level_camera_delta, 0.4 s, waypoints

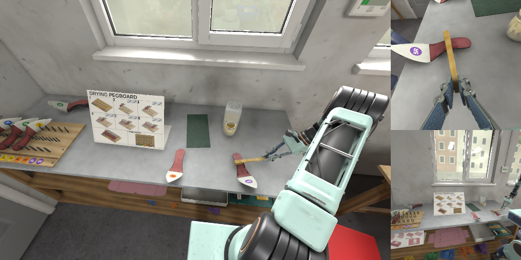R 371 716 437, -63 77 -5, -15 -7 99, 13. Base. Head 6 49. Camera 762, 0 75 66, 100 0 0

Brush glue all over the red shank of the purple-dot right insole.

R544504506500500499496 B500500500 E499500
